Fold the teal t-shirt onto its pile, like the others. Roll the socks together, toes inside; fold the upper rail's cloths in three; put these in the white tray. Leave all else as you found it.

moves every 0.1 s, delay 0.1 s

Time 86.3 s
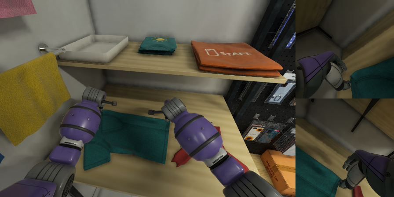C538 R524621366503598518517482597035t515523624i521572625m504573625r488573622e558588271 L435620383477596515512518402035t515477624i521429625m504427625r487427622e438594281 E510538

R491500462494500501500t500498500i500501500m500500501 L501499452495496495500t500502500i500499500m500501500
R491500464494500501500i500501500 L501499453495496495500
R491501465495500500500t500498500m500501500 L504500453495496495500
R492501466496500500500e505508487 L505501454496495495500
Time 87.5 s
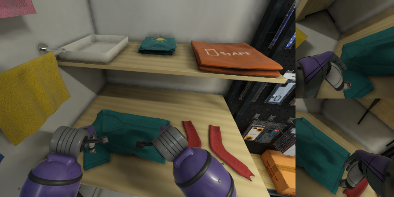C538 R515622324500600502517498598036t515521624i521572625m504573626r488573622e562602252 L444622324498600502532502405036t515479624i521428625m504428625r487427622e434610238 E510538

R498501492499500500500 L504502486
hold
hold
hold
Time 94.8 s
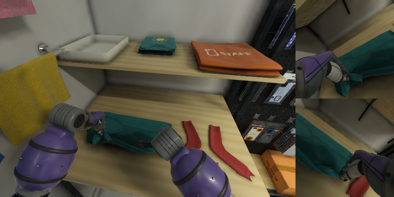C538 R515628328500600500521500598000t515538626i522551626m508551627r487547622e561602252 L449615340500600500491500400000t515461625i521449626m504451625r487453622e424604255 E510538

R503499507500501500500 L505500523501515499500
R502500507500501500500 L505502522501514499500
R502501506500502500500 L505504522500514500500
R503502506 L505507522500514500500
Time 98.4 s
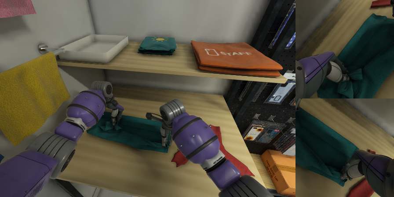C538 R518633337489591460524542588000t515538626i521551626m508551627r487547622e556590269 L456632366478591464452458423000t515461625i521449626m504451625r487453622e437581294 E510538

hold
hold
Rt504536485i498482492m497488494r500502500 Lt504469485i498518492m500506496r500498500
Rt502517493i499496498m496499497r500507500 Lt502487493i499504497m500496499r500492500
Rt500493499i500512500m497512499r499517500 Lt500507499i500489501m500486501r499483501
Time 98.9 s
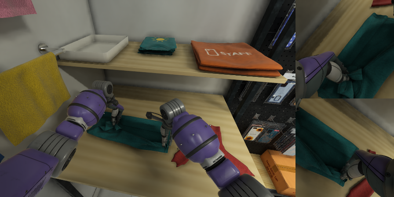C538 R518633337489591459524542588000t514539626i521551626m508551627r487548622e555590270 L456632366478591464452458423000t515461625i521448626m504450624r487452622e438580294 E510538

Rt501486498i500517500m498516499r500519500 Lt500515500i500488499m500482501r500482500
Rt501482498i500518499m499516499 Lt500518501i500483499m500483501
Rt500488499i500510499r501508500 Lt500511500i500489499m500491500r501493499
Rt500496500i500503500m499503500 Lt500503500i500495500m500497500
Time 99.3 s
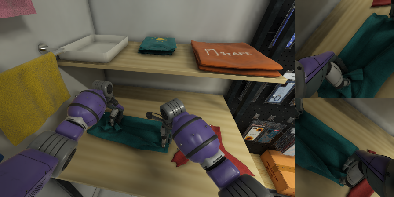C538 R519633337489591459524542588028t515526624i521569625m504568625r487567622e555590270 L456632366478591464452458423028t515475625i521433625m504431625r487433622e438580294 E510538

Ri500499500 Lm500501500r500498500
Lm500501500
R500499500t500501500 L501499500
R500499501 L501498501
R501498503501500500500 L502498502501500499500
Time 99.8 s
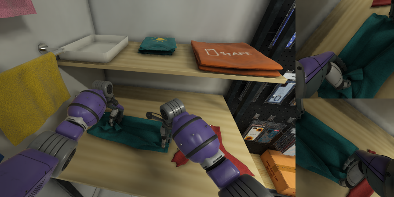C538 R519633337489591459524542588030t515524624i521569625m504570625r488570622e556590270 L456632366478591464452458423030t515476625i521431625m504431625r487431621e438580294 E510538

R501499504502500499500 L502499503502500498500
R501499504504500499500 L502499504503500498500
R501499505506500499500 L503499505505500497500
R502499506508500498500 L504499505507500496500
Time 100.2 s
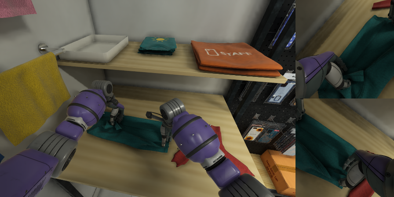C538 R519633338490592463524538589030t515524624i521569625m504569625r488570622e556590270 L457632368480592468451462421030t515476625i521431625m504431625r487430621e438580294 E510538

R502499506509500497500 L503499505508500495500
R502499507510500497500 L503499506509500494500
R502500508511500497500 L504499507510500494500
R502499508512500497500 L504499507510500494500
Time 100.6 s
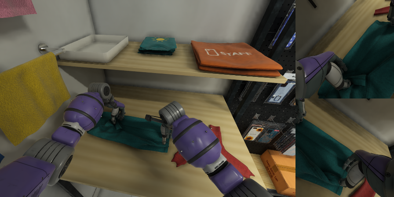C538 R520632342494597478525523594030t515524624i521569625m504569625r488570622e558592267 L459631371488597481449477417030t515476625i521431625m504431625r487430621e435585290 E510538

R502498508512500497500 L504498508510500493500
R502496508512500497500 L505497507510500493500
R502493507511500497500 L504493506511500494500
R502489505511500497500 L503488504511500494500
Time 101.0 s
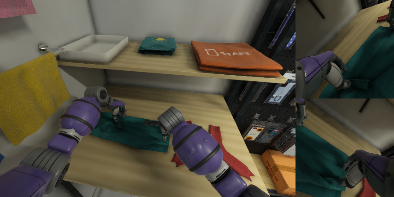C538 R521631346498600493526507596030t515524624i521569625m504569625r488570622e559593265 L461630374496600494447493415030t515476625i521431625m504431625r487430621e434587287 E510538

R501483502511500497500 L501483502509500494500
R500477499509500498500 L499478499507500495500
R499479498506500498500 L499479498505500497500
R499490498 L499490498
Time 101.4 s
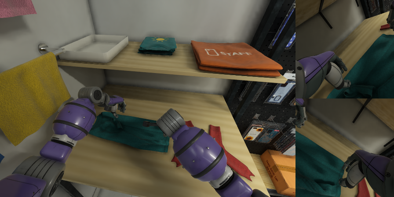C538 R521623347502600507526492596030t515524624i521569625m504569625r488570622e562595263 L461622375504600506447507415030t515476625i521431625m504431625r487430621e431590283 E510538

hold
hold
hold
R498501495t500505500i500496500m500495500r500494500 L498501495501500499500t500494500i500505500m500505500r500505500
R496503490501499500500 L494503490
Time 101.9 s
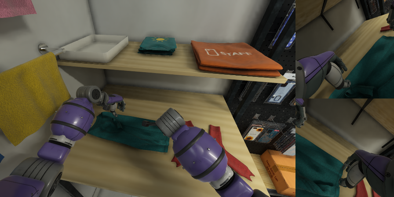C538 R521622347503600508526491596030t515524624i521569625m504569625r488570622e562595263 L461621375504600507447508415030t515476625i521431625m504431625r487430621e430591282 E510538

R493505483502499500500t500505500i500495500m500495500r500494500 L489506483501500499500t500494500i500505500m500505500r500505500
R492506479502498500500t500504500i500495500m500495500r500494500e505508486 L487507478502500499500t500495500i500505500m500505500r500505500
R491508476502498499500t500504500i500495500m500495500r500494500e506508485 L485508475502500499500t500495500i500505500m500505500r500505500
R491508476502498499500t500504500i500495500m500495500r500495500 L485508475502500499500t500495500i500505500m500505500r500505500
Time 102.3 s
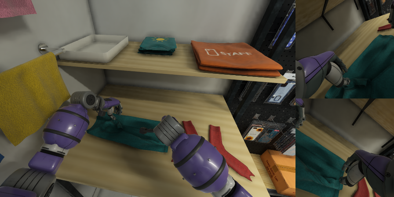C538 R519624341502599511524489596018t515530624i521564625m504563625r488562622e563597259 L458623369506599509448511416017t515469625i521437625m504437625r487437621e426594275 E510538

R492510480502499499500t500504500i500495500m500495500 L487510480t500497500r500505500
R495511486t500504500i500496500 L491512486501500499500t501492497i500505498m500502499
R497513492t500503499i500498499m500498499 L494513492t500498500i500502500m500502500
R498514496t501512496i500494497m501496498 L497514495t500494498i500503499m500502499
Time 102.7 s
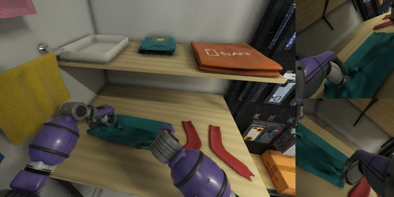C538 R516628333503599513523486596007t516535624i521558625m504557626r488557622e564601253 L452627360507599512448514416006t515463624i521443625m504442625r487443622e420598265 E510538

R499514498t500501500i500499500m500499500 L499514498t501487496i500507498m500504499
R500513499t500507498i500496499m500498499r500494500 L500514499t500502501i500500501m500501501
R501510503t501512496i499493498m500497499 L503511502t500499500i500501500m500501500r500504500
R502507507t501515494i499491497m500495498 L507507505t500506502i500498501m500499501r500499500
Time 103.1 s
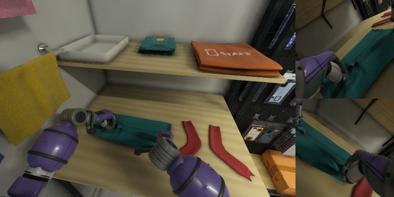C538 R515633331503599513523486596000t516540623i521554624m504555625r488556622e564602250 L452633359507599512448514416000t515456623i521445625m504445625r487443621e420599263 E510538

R503503511t499494502i500503501m500503501r500504499 L509503507i500499500r500499500
R503501512m500504502 L510501508
R503500512 L510500508
R503500511 L510500508t500501500
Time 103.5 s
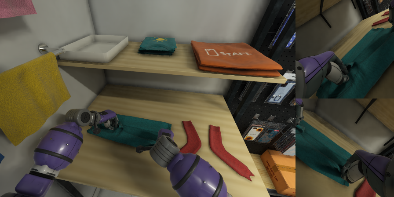C538 R516635335503599513523486596000t515540623i521555625m504555625r488555621e563601252 L455635362507599512448514416003t515462624i521444625m504444625r487443622e423599265 E510538

R503500512 L511500508
R502500512e501495508 L511500508
R502500512 L510499508
R503500512 L510500508
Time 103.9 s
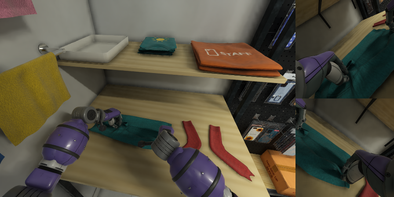C538 R517635340503599513523486596003t514538624i521556625m504556625r488557621e563599256 L460635365507599512448514416004t515463624i521444625m504444625r487443622e427599269 E510538

R502500511 L511500508
R502500511 L511500508
R503500512 L510500508
R503499512 L510500508
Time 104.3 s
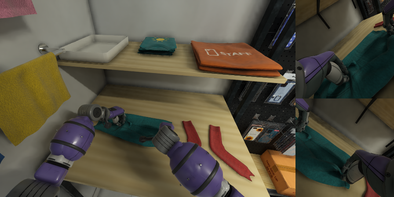C538 R518635345503599513523487596003t514537624i521556625m504556625r488557621e562598258 L463635368507599512448514416004t515463624i521444625m504444625r487443622e430598272 E510538

R503499512 L510500507
R503498511 L510498507
R502492510 L508493507
R501486508 L507485507
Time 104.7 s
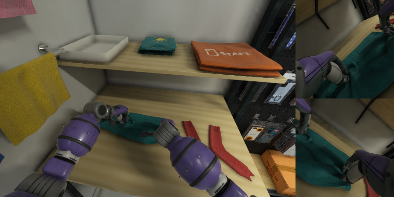C538 R520635350503599513523486596003t514537624i521556625m504556625r488557621e561597261 L468634371507599512448514416004t515463624i521444625m504444625r487443622e433597275 E510538

R501480506 L506480505
R501479504 L505478503
R501482503 L503482502
R501486502e504494506 L501487502
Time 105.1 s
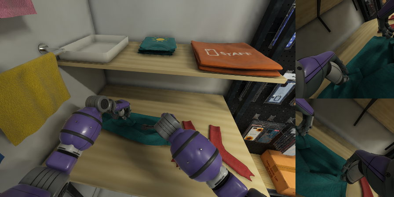C538 R520627352503599513523486596004t514537624i521556625m504556625r488557621e561594264 L470626374507599512448514416004t515463624i521444625m504444625r487443622e434595279 E510538

L501492502
R500498501
hold
hold
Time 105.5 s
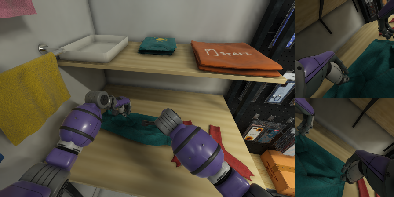C538 R520624353503599513523486596004t514537624i521556625m504556625r488557621e561593265 L471623374507599512448514416004t515463624i521444625m504444625r487443622e434594280 E510538

R502500502498500501500t501497500i500503500m500503500r500503500 L488502502498494501500t500503500i500497500m500497500r500497500
R503500504497500501500t501491500i500509500m500509500r500509500 L476503504497488502500t500508500i500491500m500491500r500491500
R503500506496500501500t500486500i500514500m500512499r500512500 L470503505496485503500t500513500i500486500m500488499r501492500
R502501506495500501500t500483500i500517500m500513499r500515500 L471502505496485504500t500513500i500487500m500487500r500488500
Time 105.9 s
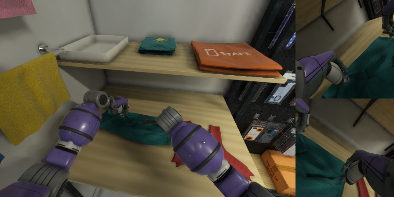C538 R521624354503599511523489597010t515534624i521560625m504560625r488560621e561592266 L466624375505599510455511412010t515466624i521441625m504441625r487440622e433594280 E510538

R503501506495500501500t500484500i500515500m500514500r500511501 L471502506496485504500r500491500
R503501506496500501500m500512501r500511500 L471503506496485503500
R502503505496500501500 L472504505496485503500
R502504504496500501500 L474505504497486504500
